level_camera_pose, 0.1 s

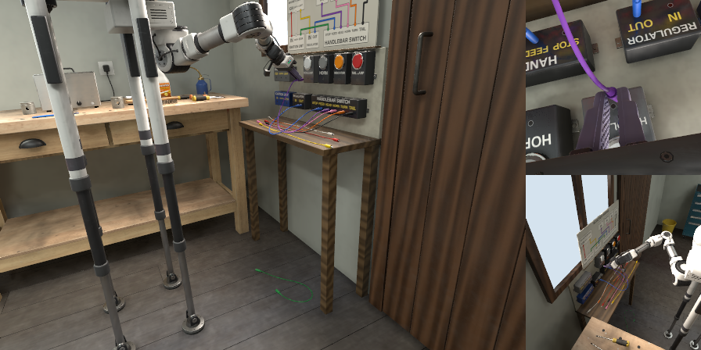R 159 68 1534, 66 67 35, -46 -1 89, 10. Base. Camera 1061, -2 33 94, 100 5 0
R540517633566567535454499589010 B500500500

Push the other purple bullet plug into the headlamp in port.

R542516633569562537454499589000
